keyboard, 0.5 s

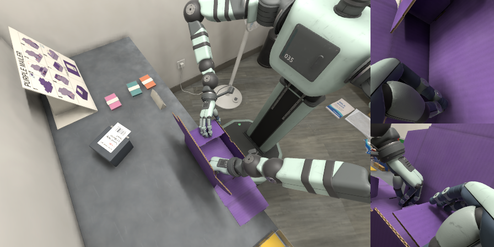R 122 648 354, 34 74 -58, -55 -34 -76, 81, tips 13 -10 103, 17 81 106, 3 89 106, -10 91 102. L 121 715 201, -9 99 -10, 90 3 -44, 0, tips 7 -34 104, 16 -30 101, 4 -42 106, -10 -39 101. Base. Camera 1510, 0 86 50, 100 0 0

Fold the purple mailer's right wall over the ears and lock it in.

R> a1 f12 s2 i11 q2 l5 thumb 1 2 0 index 0 2 -1 middle 0 0 -1 L> a2 r6 i1 l1 middle 0 1 -1
